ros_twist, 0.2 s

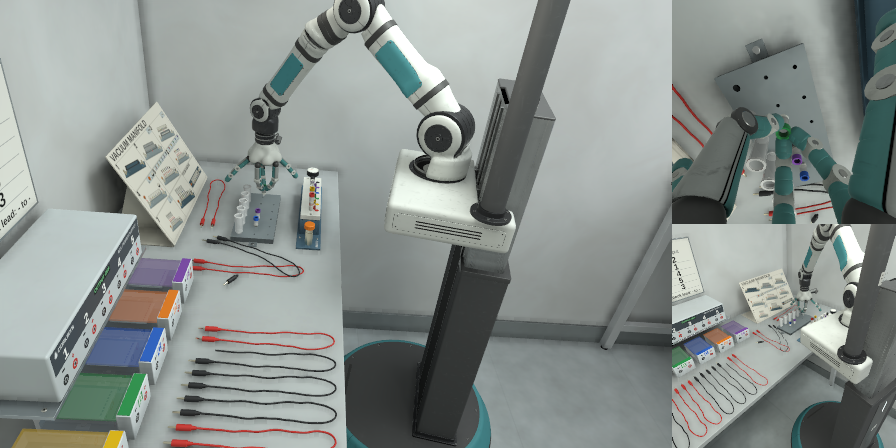R 568 -157 86, 0 0 -100, -47 88 0, 9, tips 0 -14 146, 108 -35 133, 7 10 146, -7 9 146, -108 -35 133. Base. Camera 143 1178 843, 12 -84 -53, -98 -19 9

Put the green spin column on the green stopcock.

twist: {linear: {x: -0.163, y: 0.014, z: 0.133}, angular: {x: 0.00, y: -0.01, z: -0.36}}
gripper: {position: 0.000}
thumb: {thumb_x: 0.000, thumb_y: 0.001, thumb_z: 0.006}
index: {index_x: -0.021, index_y: 0.006, index_z: 0.018}
middle: {middle_x: -0.002, middle_y: 0.003, middle_z: 0.005}
ring: {ring_x: 0.001, ring_y: 0.002, ring_z: 0.005}
little: {little_x: 0.022, little_y: 0.008, little_z: 0.018}
cmd_vel: {linear: {x: 0.000, y: 0.000}, angular: {z: 0.00}}
